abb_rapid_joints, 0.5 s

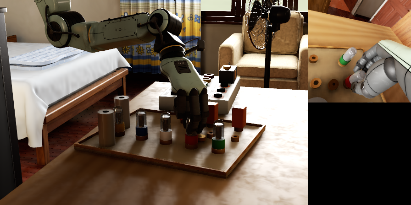R joints 15 21 80 -23 -71 39, 676 -228 68, 0 -1 -100, 61 -80 1, 21, tips 19 34 149, 31 76 150, 8 73 150, -13 49 79. Torso joints 737. Camera 911 -1252 433, -29 91 -28, 95 30 -2
MoveAbsJ [15.5,21.2,80.1,-23.0,-71.5,38.7], vmax, fine, tool0;
g_MoveTo 21.2;
Set_thumb [19.1,34.4,149.0];
Set_index [30.5,75.9,150.0];
Set_middle [7.8,73.3,150.4];
Set_ring [-13.2,48.5,79.3];
Set_torso [737.4];

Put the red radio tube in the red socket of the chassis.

MoveAbsJ [15.0,21.8,85.3,-22.6,-76.9,36.9], vmax, fine, tool0;
g_MoveTo 2.2;
Set_thumb [23.3,67.5,136.8];
Set_index [28.3,60.9,144.9];
Set_middle [6.8,59.1,143.3];
Set_ring [-13.2,48.6,73.7];
